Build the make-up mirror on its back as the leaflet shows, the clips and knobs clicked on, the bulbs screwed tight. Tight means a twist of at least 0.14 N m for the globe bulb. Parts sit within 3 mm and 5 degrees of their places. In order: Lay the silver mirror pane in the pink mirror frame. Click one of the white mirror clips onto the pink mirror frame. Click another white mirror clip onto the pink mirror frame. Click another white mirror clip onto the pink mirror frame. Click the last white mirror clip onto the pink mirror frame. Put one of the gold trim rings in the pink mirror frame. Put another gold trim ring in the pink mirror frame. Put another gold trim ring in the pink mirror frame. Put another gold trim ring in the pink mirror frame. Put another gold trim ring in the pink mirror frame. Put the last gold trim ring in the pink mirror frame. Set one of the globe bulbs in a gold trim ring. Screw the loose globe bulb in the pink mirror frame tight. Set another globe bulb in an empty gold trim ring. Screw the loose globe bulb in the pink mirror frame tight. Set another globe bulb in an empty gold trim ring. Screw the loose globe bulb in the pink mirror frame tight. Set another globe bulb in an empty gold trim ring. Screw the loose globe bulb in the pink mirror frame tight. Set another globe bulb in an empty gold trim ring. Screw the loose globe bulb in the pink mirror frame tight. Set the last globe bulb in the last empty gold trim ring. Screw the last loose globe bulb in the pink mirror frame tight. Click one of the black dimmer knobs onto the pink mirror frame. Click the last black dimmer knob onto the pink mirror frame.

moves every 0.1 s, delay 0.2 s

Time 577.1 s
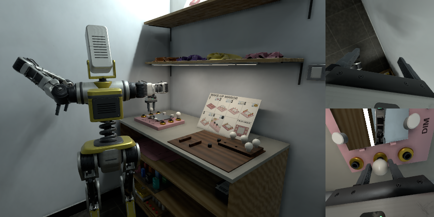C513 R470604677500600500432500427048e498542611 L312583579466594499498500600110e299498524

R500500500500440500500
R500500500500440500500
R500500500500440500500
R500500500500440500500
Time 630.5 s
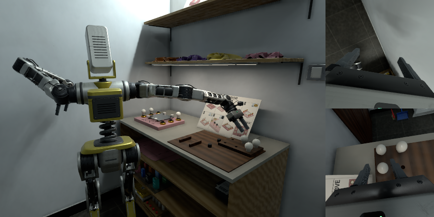C513 R623597516546574450427500432058e532540518 L312583579466594499498500600110e299499524

hold
R500500500
hold
R500501500500500500496
R500506500
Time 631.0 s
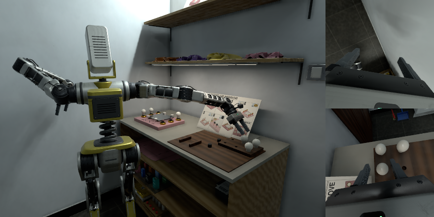C513 R623599515547573450427500432058e532541518 L312583579466594499498500600110e299499524

R500512500
R499518500
R499522500
R500520499500500500497
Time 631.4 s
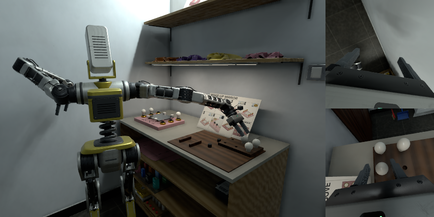C513 R623603516547573450427500432054e532542519 L312583579466594499498500600110e299499524

R500515500
R500508500
hold
hold
